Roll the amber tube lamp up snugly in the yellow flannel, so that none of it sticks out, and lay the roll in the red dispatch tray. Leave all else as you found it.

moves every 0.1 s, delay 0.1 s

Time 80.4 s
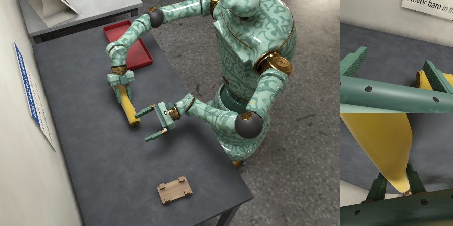C556 R450767453511580441589519542037e481730547 L470759407410520462462500592110e567716384

R496481543501500497500
R494492548501500497500
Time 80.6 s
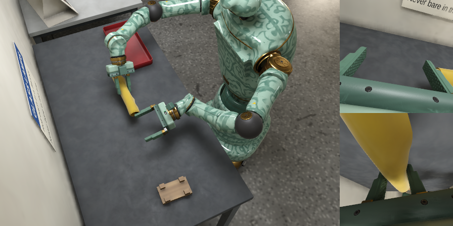C556 R449763462513580441589517542037e480728556 L470759407410521462462500592110e567716384

R493498551501500497500
R493499552501499497500
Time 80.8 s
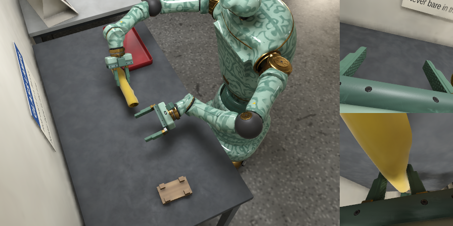C556 R448762473514580442590515542036e480728565 L470759407410521462462500592110e567716384

R492500552502499497500
R492500551502500497500
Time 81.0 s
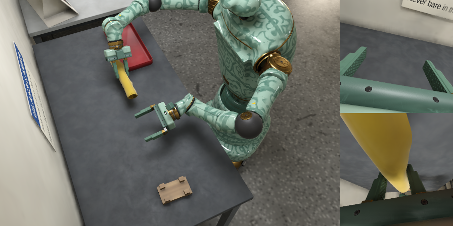C556 R446762484516580442590512542036e480728573 L470759407410521462462500592110e567716384

R492500551501500497500
R493500551501500497500
